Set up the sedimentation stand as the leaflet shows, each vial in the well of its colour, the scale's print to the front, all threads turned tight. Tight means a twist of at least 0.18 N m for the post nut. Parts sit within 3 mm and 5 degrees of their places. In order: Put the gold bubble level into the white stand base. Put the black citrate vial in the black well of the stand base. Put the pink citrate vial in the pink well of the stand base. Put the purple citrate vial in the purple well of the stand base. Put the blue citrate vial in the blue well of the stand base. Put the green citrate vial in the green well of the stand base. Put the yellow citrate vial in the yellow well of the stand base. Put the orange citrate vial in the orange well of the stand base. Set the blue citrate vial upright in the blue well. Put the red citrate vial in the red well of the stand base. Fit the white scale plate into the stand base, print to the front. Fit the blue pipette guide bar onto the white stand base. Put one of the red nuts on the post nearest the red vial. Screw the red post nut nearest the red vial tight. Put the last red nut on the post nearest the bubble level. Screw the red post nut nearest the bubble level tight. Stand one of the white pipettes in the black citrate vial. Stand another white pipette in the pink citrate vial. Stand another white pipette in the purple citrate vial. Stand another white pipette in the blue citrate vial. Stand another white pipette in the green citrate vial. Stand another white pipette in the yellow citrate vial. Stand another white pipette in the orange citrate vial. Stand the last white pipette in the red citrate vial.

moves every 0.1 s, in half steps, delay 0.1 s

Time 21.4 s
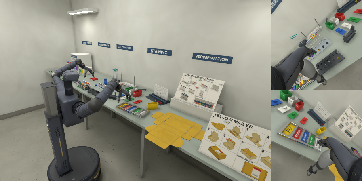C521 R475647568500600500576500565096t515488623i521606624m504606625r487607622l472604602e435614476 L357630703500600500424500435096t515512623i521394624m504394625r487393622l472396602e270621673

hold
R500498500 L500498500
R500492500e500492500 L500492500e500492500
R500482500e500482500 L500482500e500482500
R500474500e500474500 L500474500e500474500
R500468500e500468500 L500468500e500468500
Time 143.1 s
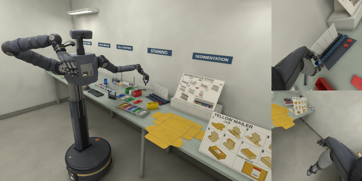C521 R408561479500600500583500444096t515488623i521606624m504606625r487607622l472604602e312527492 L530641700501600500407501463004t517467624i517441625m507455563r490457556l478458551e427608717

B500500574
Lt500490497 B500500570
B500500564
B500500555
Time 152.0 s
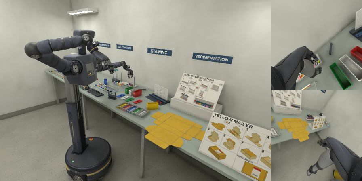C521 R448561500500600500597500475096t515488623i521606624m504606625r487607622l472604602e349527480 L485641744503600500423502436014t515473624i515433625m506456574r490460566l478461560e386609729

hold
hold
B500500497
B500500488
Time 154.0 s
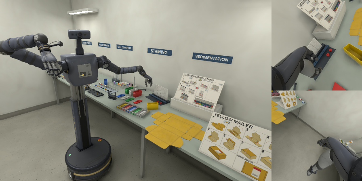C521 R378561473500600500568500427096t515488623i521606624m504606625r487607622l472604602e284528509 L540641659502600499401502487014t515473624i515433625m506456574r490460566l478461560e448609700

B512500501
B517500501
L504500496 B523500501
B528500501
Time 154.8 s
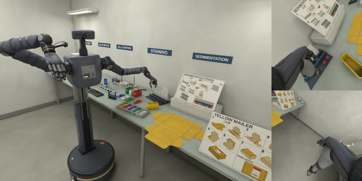C521 R394560457500600500569500427096t515488623i521606624m504606625r487607622l472604602e300527492 L555641644502600498401502486014t515473624i515433625m506456574r490460566l478461560e463609684

B551500501
B555500501
B558500501
B561500501
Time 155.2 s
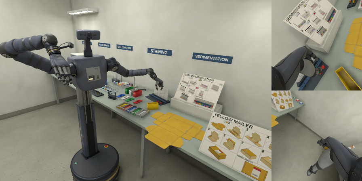C521 R411560440500600500569500428096t515488623i521606624m504606625r487607622l472604602e317527475 L571641628502600498401502486014t515473624i515433625m506456574r490460566l478461560e479609667

B565500501
B567500501
B569500502
B571500502
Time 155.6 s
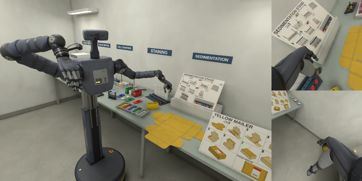C521 R431561419500600500569500428096t515488623i521606624m504606625r487607622l472604602e337527454 L591641607502600498401502486014t515473624i515433625m506456574r490460566l478461560e498609647

B573500502
B574500501
B575500502
B576500502
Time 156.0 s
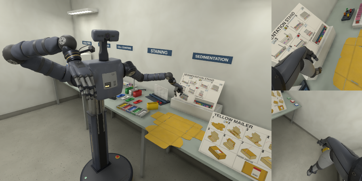C521 R454561396500600500570500428096t515488623i521606624m504606625r487607622l472604602e359527431 L613641585502600498401502485014t515473624i515433625m506456574r490460566l478461560e520609624

B576500502
B575500501
B574500501
B573500502
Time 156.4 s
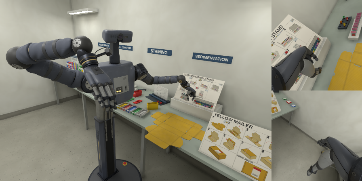C521 R477561373500600500570500428096t515488623i521606624m504606625r487607622l472604602e382527407 L636641562502600499401502485014t515473624i515433625m506456574r490460566l478461560e542609601

B572500502
B570500502
B567500501
B564500501
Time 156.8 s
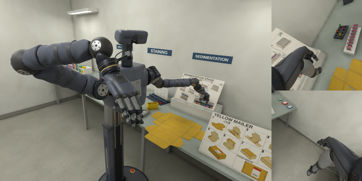C521 R497561354500600500570500429096t515488623i521606624m504606625r487607622l472604602e399527390 L654641544502600499401502484014t515473624i515433625m506456574r490460566l478461560e558609585

B562500501
B559500501
B555500501
B551500501
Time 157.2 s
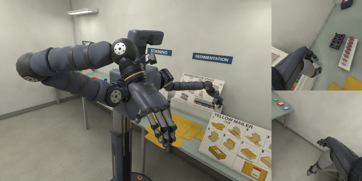C521 R518561333500600500570500429096t515488623i521606624m504606625r487607622l472604602e422527367 L674641524502600499401502484014t515473624i515433625m506456574r490460566l478461560e581609562

B547500501
B543500501
B538500501
B533500501
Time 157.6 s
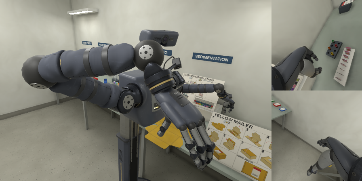C521 R530561321500600500571500429096t515488623i521606624m504606625r487607622l472604602e433527356 L686641512502600499401502484014t515473624i515433625m506456574r490460566l478461560e591609551

B528500501
B523500501
B518500500
B512500500
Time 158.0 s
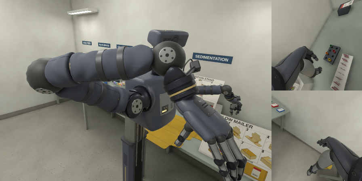C521 R539561312500600500571500429096t515488623i521606624m504606625r487607622l472604602e443527345 L695641504502600499401502483014t515473624i515433625m506456574r490460566l478461560e601609541

B507500500
hold
hold
hold
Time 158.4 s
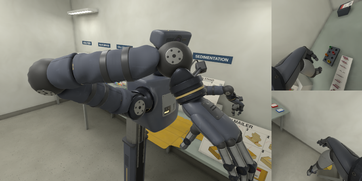C521 R540561311500600500571500429096t515488623i521606624m504606625r487607622l472604602e445527344 L696641503502600499401502483014t515473624i515433625m506456574r490460566l478461560e602609540

hold
hold
L514506495
L531514491
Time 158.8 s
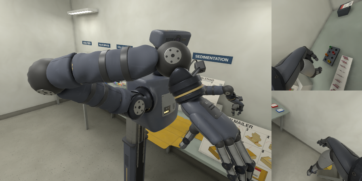C521 R540561311500600500571500429096t515488623i521606624m504606625r487607622l472604602e445527344 L697641503502600499401502483014t515473624i515433625m506456574r490460566l478461560e603609540

L555526485500502500500
L573540480500506500500
L580552475500512500500
L582560473502518502500
